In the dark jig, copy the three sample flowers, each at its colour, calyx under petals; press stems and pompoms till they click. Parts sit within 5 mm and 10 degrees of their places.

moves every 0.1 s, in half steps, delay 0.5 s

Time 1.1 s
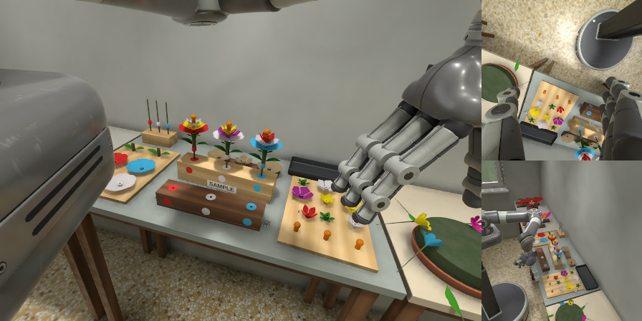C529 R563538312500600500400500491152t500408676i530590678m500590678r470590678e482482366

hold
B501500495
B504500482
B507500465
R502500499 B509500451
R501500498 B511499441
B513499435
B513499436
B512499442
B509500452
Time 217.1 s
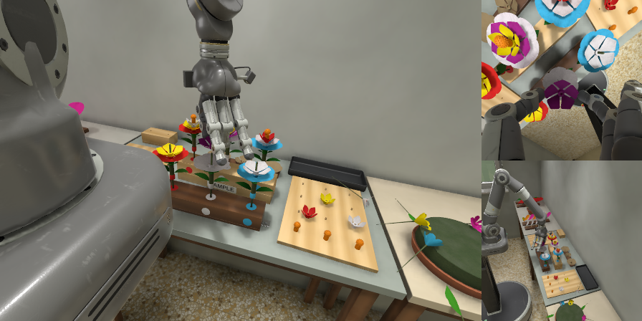C529 R489553377501600498548497412061t500456676i530616665m500541678r470613667e457408323

R501508502497500499500
R501512502
R500516500
R500518500
R500522500
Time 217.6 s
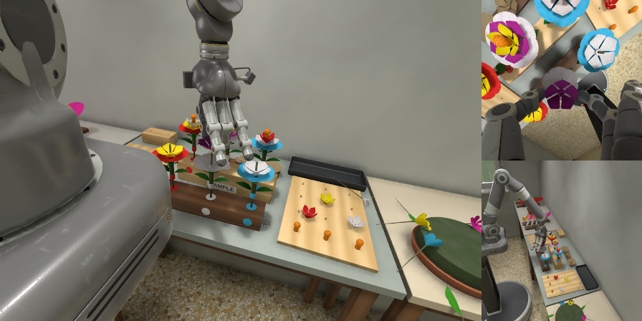C529 R489553377501600498548497412061t500457676i530616665m500541678r470614666e457408323

R500526500
R500532500
R502526499
hold
hold
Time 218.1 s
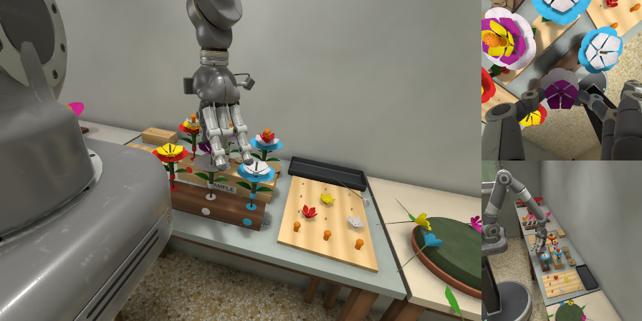C529 R489557377502600496548496412061t500457676i530616665m500540678r470614666e457410327

R500500500
hold
R500500500t500501500i500502499m500499500r500503498
Rt500499500i500501500m500500501r500501500
Rt500498500m500502500
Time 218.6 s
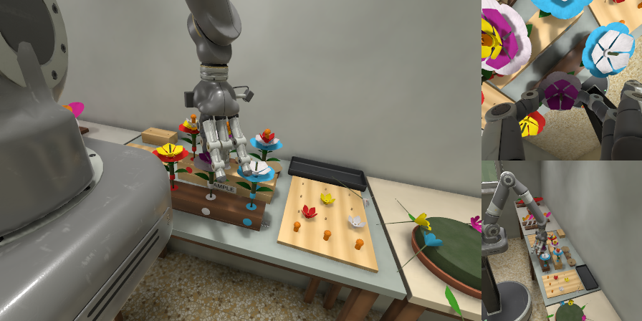C529 R489563377502600496548496413060t500457676i530616665m500540678r470614666e457413332

Rt500497500m500503500
Rt500496500m500504499
Rt500496500i500501499m500504500r500501499
Ri500505496r500506496
Ri500506495r500508494
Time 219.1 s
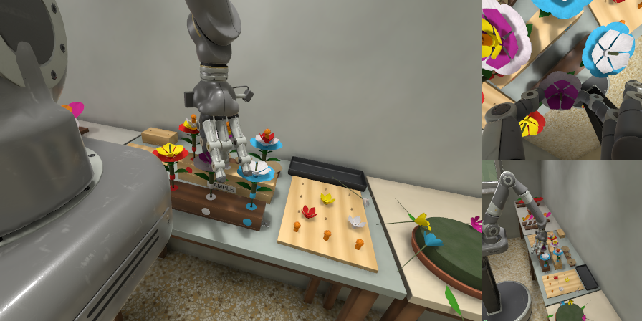C529 R489563377502600496548496412061t500456676i530617664m500541678r470615665e457413332

R500488500m500501500r500508494
R500466500i500505495r500505496
R509444499i500505496r500502498
R521428498500502500500
R544432494500504500500
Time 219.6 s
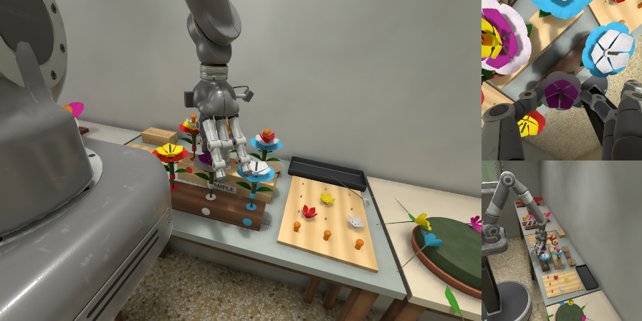C529 R489563377502600496548496412070t500452676i530616665m500545678r470616664e457413332

R572454492499504498500i500504496r500501499
R593484490497504499500r500501499
R603508491498504501500i500504497
R604522490500504500500i500505496
R605526487500506500500i500503497
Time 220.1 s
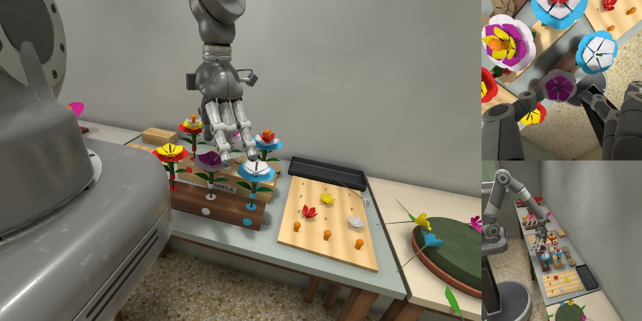C529 R491551377502600497548496412071t500452676i530621660m500546678r470623658e457408323

R603526488502506499500
R603524488502504499500
R603524488501504497500i500503497
R603526488501506497500
R603526488502506499500e569536523
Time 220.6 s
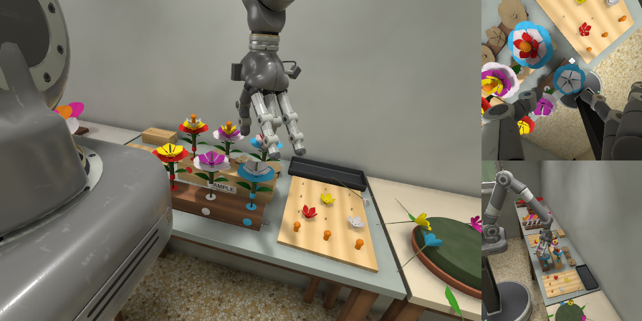C529 R516548374501600496544496410071t500452676i530624657m500546678r470624657e465410326

R603524488502506499500e571538519
R603526488e568544519
R601528489501504497500e568548514
R597538490501506497500e568554514
R590552490502504499500
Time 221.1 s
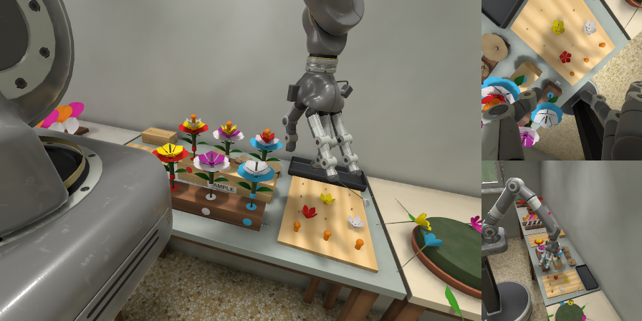C529 R545555371501600496540496408071t500452676i530622659m500546678r470625657e481419337

R569568492502504499500
R545582496
R525576498501502497500
R510556500
R501534502502502499500
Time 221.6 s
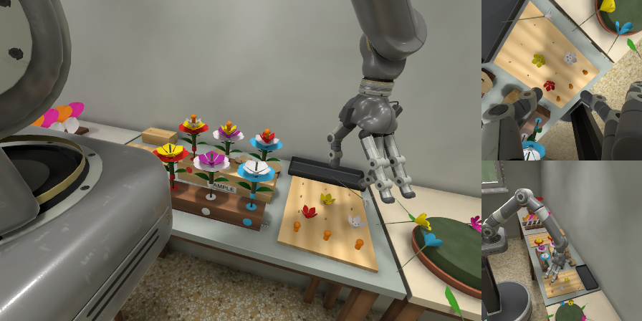C529 R574564368501600496535496406071t500452676i530622659m500546678r470625657e501433342

R498516501
R498504501
hold
hold
R500500500
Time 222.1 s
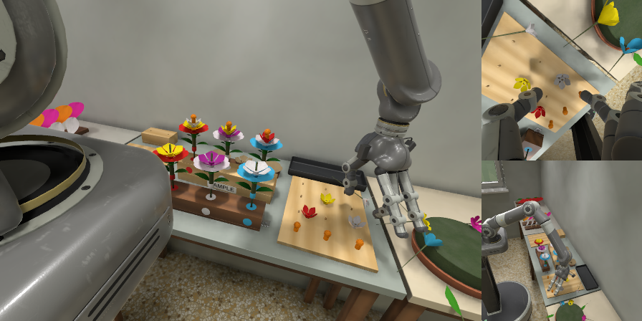C529 R586583366501600496533496406071t500452676i530622659m500546678r470625657e514449346

hold
R499508498t500505500i500502498m500495500
R498522494
R499534491500502500500t500505500m500495500
R500538493t500505500i500503497m500495500
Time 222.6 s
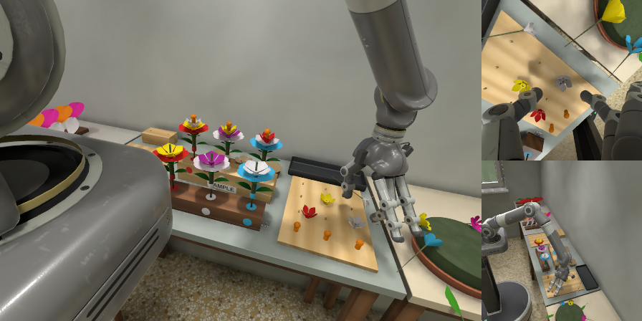C529 R586585367501600497532497405071t500452676i530622659m500546678r470625657e515450347

R499536496t500501500m500498500
R499530498t500502500i500502499m500497500r500497503
R498522501t500503500i500504497r500501500
R498510501t500502500i500502498m500497500r500498501
R500504500t500502500i500502498m500499500r500501499
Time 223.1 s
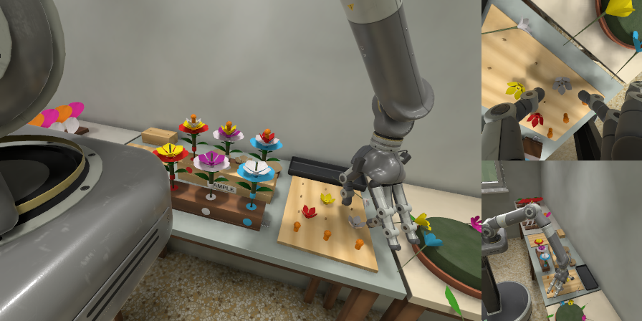C529 R586591365501600497531497405062t500456676i530621660m500542678r470625657e516452347

Rr500502498
Ri500504497r500503497
Rr500504496
Ri500502498
Rt500505500i500501499m500495500r500504497
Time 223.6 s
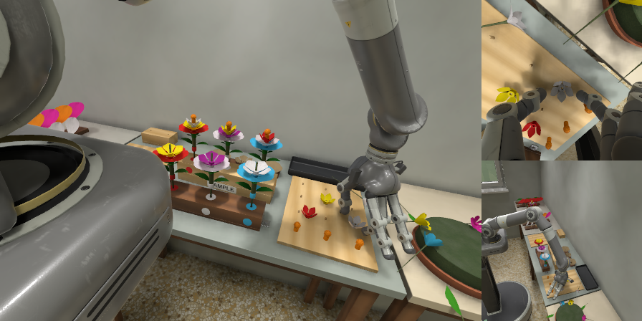C529 R586597365501600497531497405056t500459676i530623659m500538678r470622660e518457348

R499498498
Rt500505500m500495500
R499498498t500505500m500495500
Rt500503499i500498502m500496499r500499501
Ri500495504r500495504
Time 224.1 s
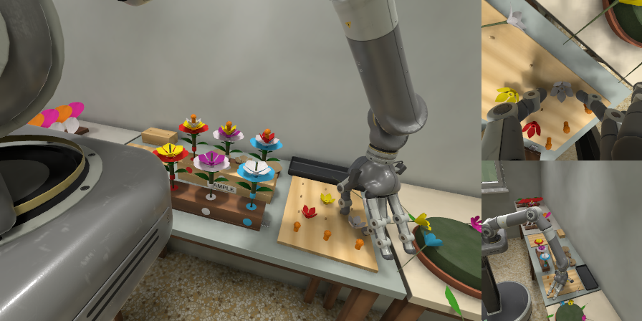C529 R586597365501600497531497405055t500460676i530625657m500538678r470621660e519457348

Rt500502499i500494505m500496499
Ri500495504r500495504
Ri500496503r500496503
hold
R500490500
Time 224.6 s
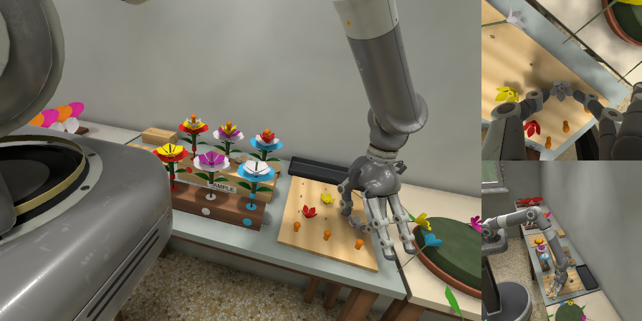C529 R585596365501600497531497405043t500465676i530624658m500532678r470624658e518456348

R500470500
R500452500500496500500t500502500i500499501r500499501
R500444500500494500500
R497442499500492500500
R493440500500490500500
R482436502500488500500
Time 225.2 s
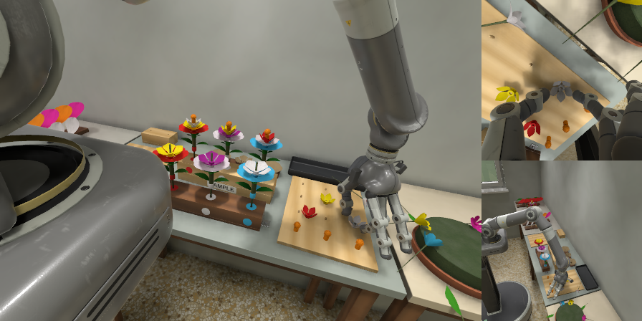C529 R585596365501600497531497405042t500465675i530617663m500531678r470617663e518456348

R472434505498488501500
R460436508498486501500
R445442508498484501500
R429450509500482500500
R414462512500480500500
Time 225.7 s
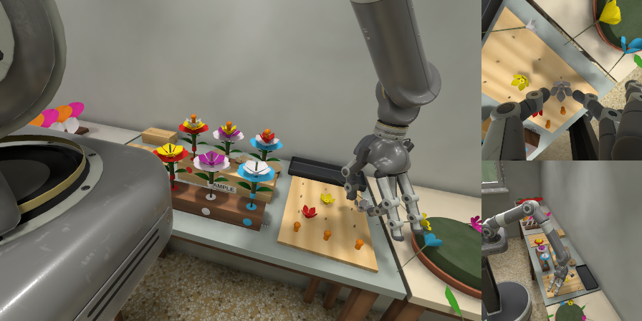C529 R585580365502600497537497407042t500465676i530616664m500531678r470616664e513445345

R404470515498478501500
R399476515498478501500
R396478515498478501500e446458474
R396478515498476501500
R399478515499476503500
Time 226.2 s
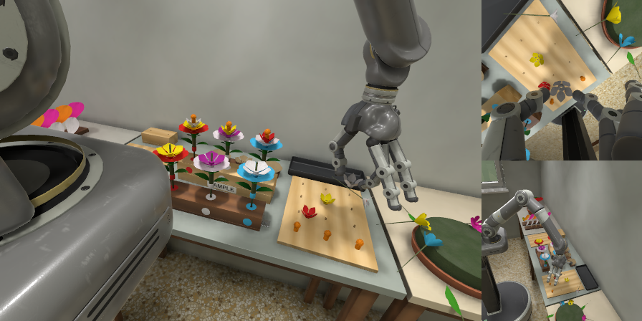C529 R571564367503600498551497414042t500465676i530616664m500531678r470616664e500430340

R398480516499476503500
R398480516498476501500
R396478515498476501500
R396478515501476502500
R396478515501476502500
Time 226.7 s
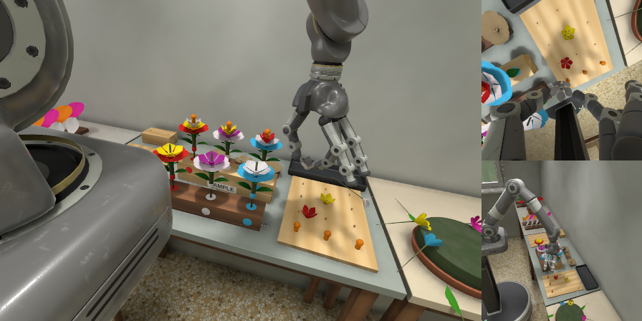C529 R543556371504600498569496427042t500465676i530616664m500531678r470616664e483417333

R396478515498476501500
R398480516498476501500
R398480516498478501500
R396478515499478503500
R396478515499478503500
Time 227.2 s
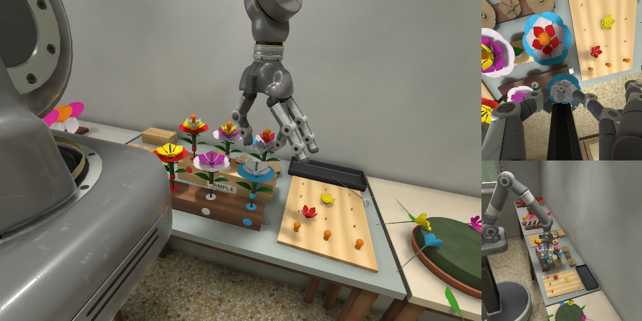C529 R514550375504600499584496445042t500465676i530616664m500531678r470616664e469409324

R398480516500480500500
R405496516500482500500
R419522512499484503500
R442540508499486503500
R475542505501492502500
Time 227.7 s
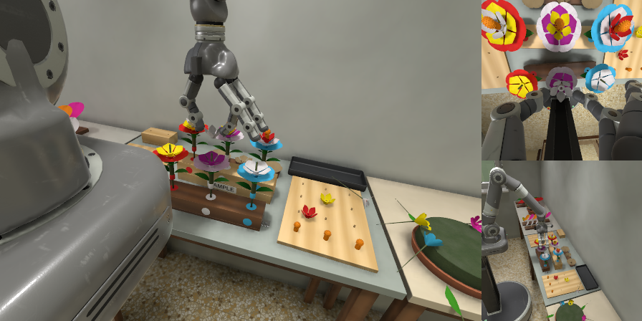C529 R485544380504600499594496466042t500465676i530616664m500531678r470616664e459405315

R494532502501496502500
R500516500
R502506499
hold
hold
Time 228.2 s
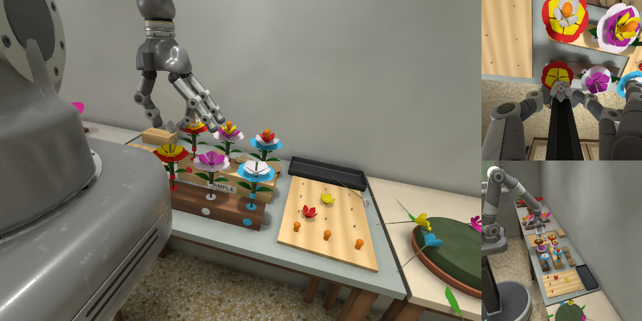C529 R461547383504600499598496482042t500465676i530616664m500531678r470616664e453405316

R500498500
hold
R499502498
R499506498
R501510497
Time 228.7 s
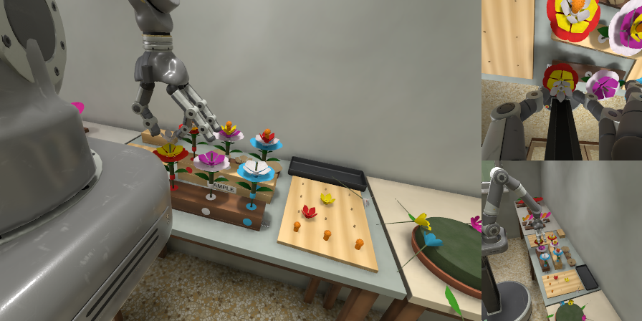C529 R460551383503600500599497484042t500465676i530616664m500531678r470616664e453407320

R502514499
R500516500
R500516500
R500518500
R502522499
R502518499
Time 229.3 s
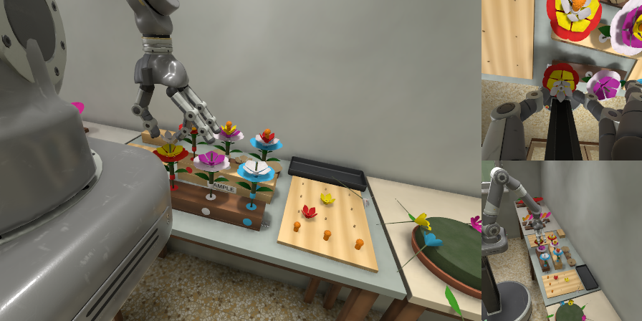C529 R460553383503600500599497484042t500465676i530616664m500531678r470616664e453407321

R500508500
hold
hold
Rt500501500m500499500
Rt500499500m500499500
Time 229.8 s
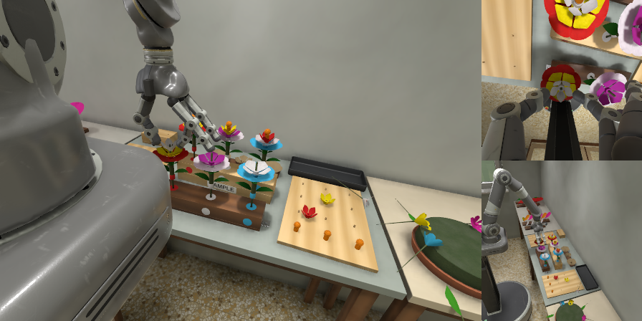C529 R460558383503600499599496484042t500465676i530616664m500531678r470616664e452409325

Rt500498500m500502500
Rt500497500m500503500
Rt500496500m500504500
Ri500502498m500505500r500502498
Ri500505496r500505496
Ri500507495r500507495
R500488500i500506495r500506495
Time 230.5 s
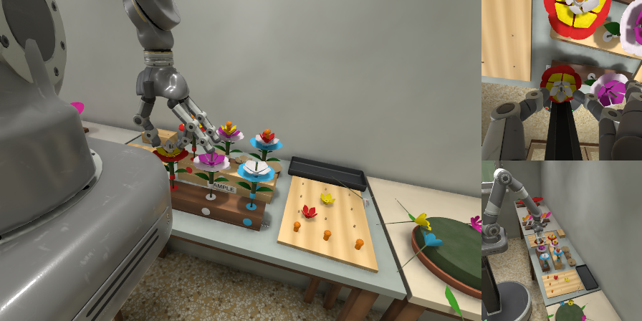C529 R460559383503600500599497484044t500465676i530616664m500531678r470616664e452409326

R502468499i500504497r500504497
R522462497
R556472493500502500500
R584486492
R600498490500504500500
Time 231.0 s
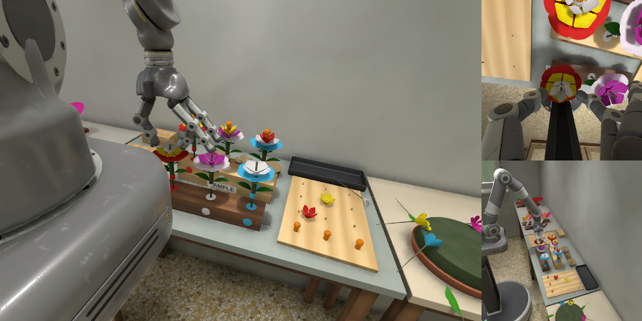C529 R460559383503600500599497484053t500461676i530620661m500537678r470620660e452409326

R603504488
R603506488499504498500
R601506489499504498500
R601506489500504500500
R603506488500504500500
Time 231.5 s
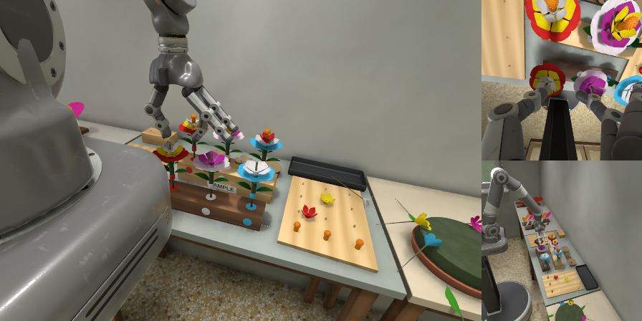C529 R471552382503600500599497483053t500461676i530624657m500537678r470625657e456406320

R603506488499504498500
R603506491501504497500
R603506491502504499500
R603506488500504500500
R603508488499504498500
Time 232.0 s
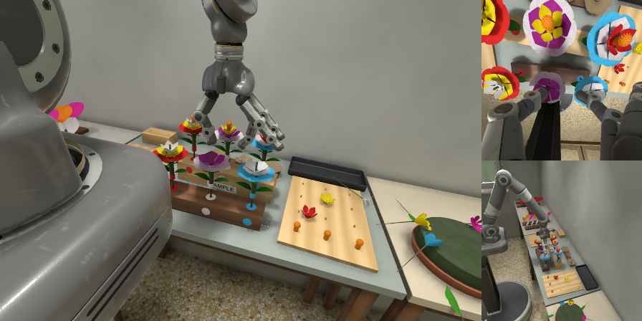C529 R500553379503600500598497479053t500461676i530624657m500537678r470624657e466408323

R599516489501504497500
R593530490502504499500
R582550493502504499500
R566574494501504497500e563550529
R543586495501504497500
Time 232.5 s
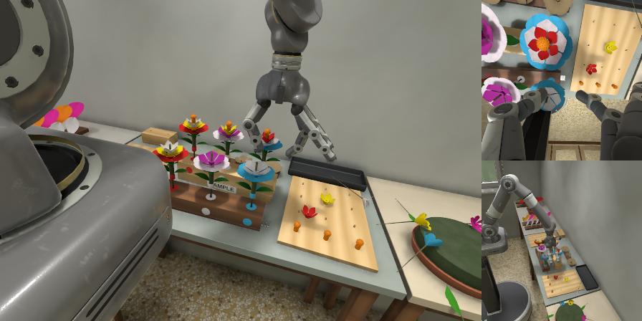C529 R529555375503600499597497476053t500461676i530624657m500537678r470624657e479413329

R521586498
R507574500502502499500
R500554500
R499532498
R497516499
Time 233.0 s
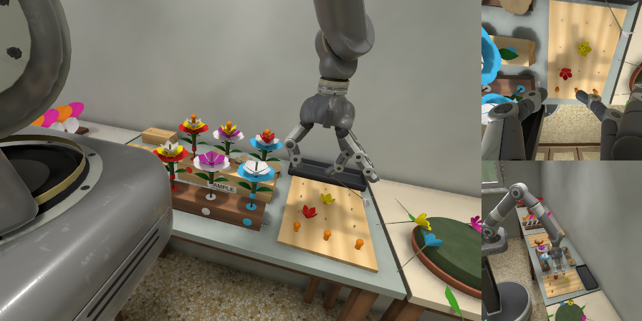C529 R553567373503600499596497472053t500461676i530624657m500537678r470624657e496424336

hold
hold
hold
R499514498500502500500
R499530496
